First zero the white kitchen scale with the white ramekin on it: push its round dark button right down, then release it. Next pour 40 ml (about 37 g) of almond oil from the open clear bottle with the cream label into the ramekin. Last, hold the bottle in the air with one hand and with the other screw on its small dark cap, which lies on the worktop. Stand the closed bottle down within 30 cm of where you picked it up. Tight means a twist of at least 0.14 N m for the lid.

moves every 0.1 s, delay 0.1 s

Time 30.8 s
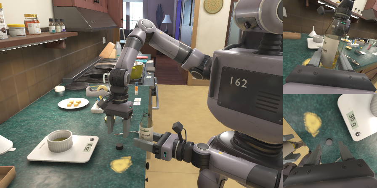C519 R481603424498600495409500541055e502511484 L499596409411500545545500589050e609593346

R501505501
R500501500 L500500500
hold
hold
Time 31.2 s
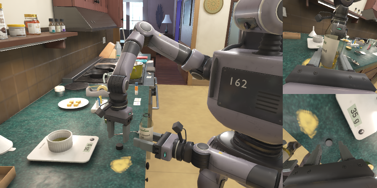C519 R481607424500600501411500545055e501513481 L499596409411500545545500589050e609593346

R500505500
R502510500
R503516500
R503519500
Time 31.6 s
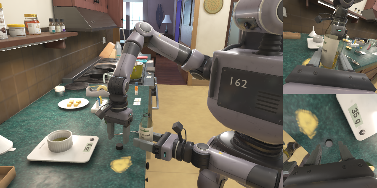C519 R481609424500600500411499545055e501514480 L499596409411500545545500589050e609593346

R502517500
R501513500
R500510500
R500508500
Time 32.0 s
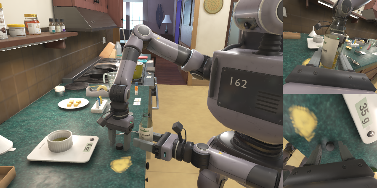C519 R482616424500600501411499545055e499516477 L499596409411500545545500589050e609593346

R500505500
R500505500500500500460
R500505500500500500460
R500505500501500500460
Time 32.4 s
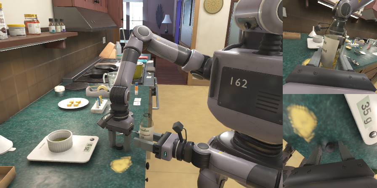C519 R482617424500600500411500545055e499517477 L499596409411500545545500589050e609593346

hold
hold
R498504502501501501462
hold
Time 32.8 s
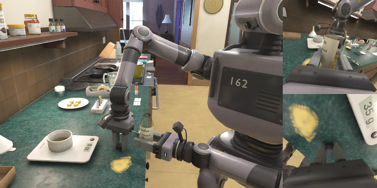C519 R483617424501600500411501545026e499517477 L499596409411500545545500589050e609593346

hold
R497504501501500501500
hold
hold
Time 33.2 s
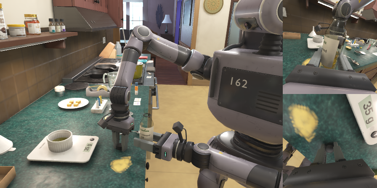C519 R483617424500600499411501545026e499517477 L499596409411500545545500589050e609593346

R497497501501499501500
R497489501501498501500
R500475500500495500500
R501463500500492500500
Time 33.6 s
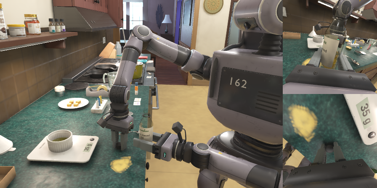C519 R482615424500600500410499544026e500516478 L498596409411500545545500589050e609593346

R502454499500488500500
R503451497501485499500
R507451493501479499500
R511454491501474499500
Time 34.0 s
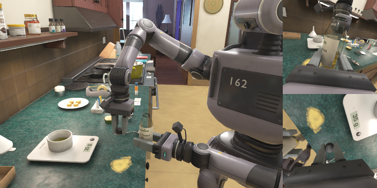C519 R483597423499600500404499528026e503509484 L499596409411500545545500589050e609593346

R516457488501469499500e505492505
R519460485500466499500e500500504
R520462484500464499500e500500499
R520463484501462499500e503495494
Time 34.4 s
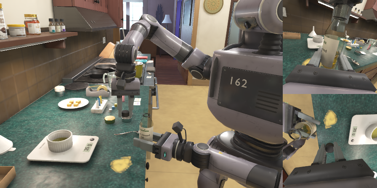C519 R489577419500600500401500483026e506506487 L499596409411500545545500589050e609593346

R522461483501461500500
R522464482500463499500
R522474483500470499500e502495488
R522485483500478499500e497502487
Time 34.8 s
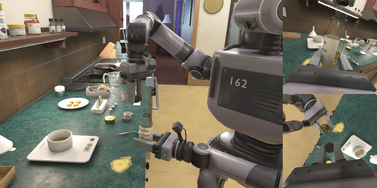C519 R499561412499600500426500433026e508502483 L499596409411500545545500589050e609593346

R517496487500489500500e496503489
R511502491500497500500
R506503496
hold
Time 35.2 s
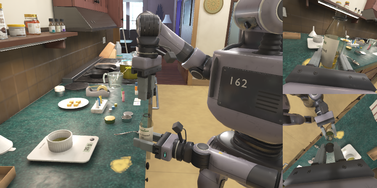C519 R506558407499600501441500419026e507503478 L499596409411500545545500589050e609593346

hold
hold
R500501499500493500500
R500501499500485500500
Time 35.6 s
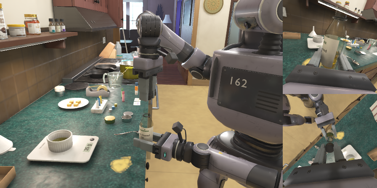C519 R507558407500600500441500419026e507503478 L499596409411500545545500589050e609593346

R500502500500473499500
R501503500500461499500
R501504500501455500500e493512499
R501504499501454500500e492512498
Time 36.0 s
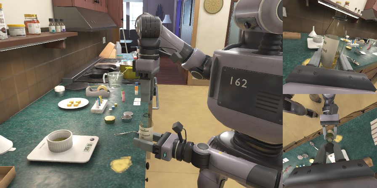C519 R507559407500600500476500403026e506505478 L499596409411500545545500589050e609593346

R501503499501453499500e493511498
R501503499501453499500
R501504499500454499500
R500503499500457500500
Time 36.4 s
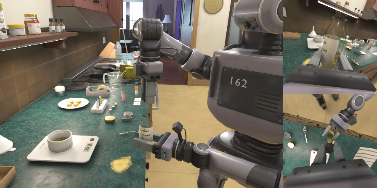C519 R507560406500600501544501410026e503509477 L499596409411500545545500589050e609593346

R500502500500467500500
R501501500500478500500e497506499
R501501500500490500500
R500501500500497500500
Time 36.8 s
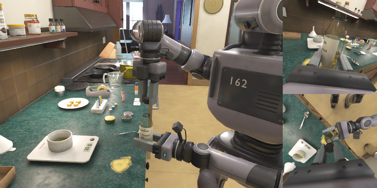C519 R508561406500600500582500442026e501512477 L499596409411500545545500589050e609593346

hold
hold
R499505500
R499510501
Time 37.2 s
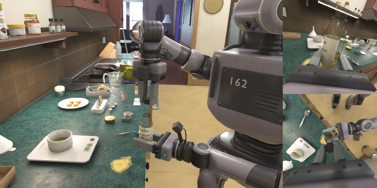C519 R508561406499600500583500445026e501512477 L499596409411500545545500589050e609593346

R499513502
R499513502
R499511501
R499509500
